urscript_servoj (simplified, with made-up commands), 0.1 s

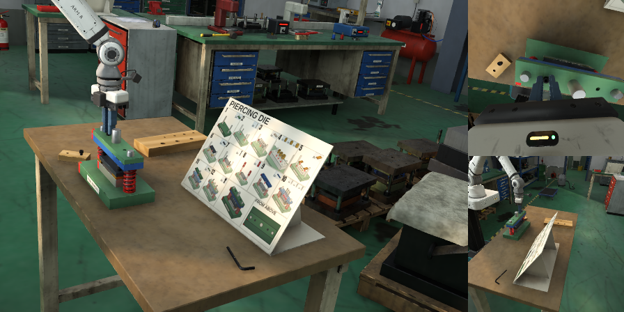R joints 9 35 105 0 40 147, 583 -85 155, 1 0 -100, 40 -92 0, 12. Torso joints 608. Base. Camera 224 -1428 652, 47 80 -37, 88 -46 11
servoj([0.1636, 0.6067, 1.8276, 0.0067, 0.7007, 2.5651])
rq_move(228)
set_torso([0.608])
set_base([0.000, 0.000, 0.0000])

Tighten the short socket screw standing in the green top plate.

servoj([0.1629, 0.6045, 1.8293, -0.0020, 0.7043, 2.5708])
rq_move(255)
set_base([0.000, 0.000, 0.0001])
